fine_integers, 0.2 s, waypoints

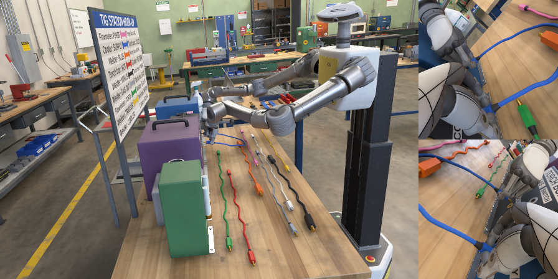R 740 -211 60, 24 0 -97, 4 100 1, 1, tips 18 40 122, 19 65 124, 7 48 68, -11 46 60. L 724 -37 64, 22 0 -98, -7 100 -1, 1, tips 18 -38 122, 19 -63 123, 7 -49 68, -11 -47 60. Base. Camera 748 1433 650, -1 -93 -36, -99 5 -9
73982,-21058,5986,637,28991,106,82,1782,3952,12248,1917,6469,12364,701,4838,6795,-1089,4633,5981,72389,-3744,6424,-1077,29197,-80,147,1766,-3814,12182,1892,-6310,12281,711,-4853,6775,-1081,-4696,6008,0,0,0

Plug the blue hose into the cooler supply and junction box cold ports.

74255,-21033,6386,664,28893,131,0,2381,7098,10398,2557,3455,10247,701,4760,6849,-1087,4623,6014,72592,-3686,6057,-1077,29263,-70,0,2167,-7016,10574,2589,-3365,10249,710,-4775,6828,-1079,-4633,6042,-4,1,-1
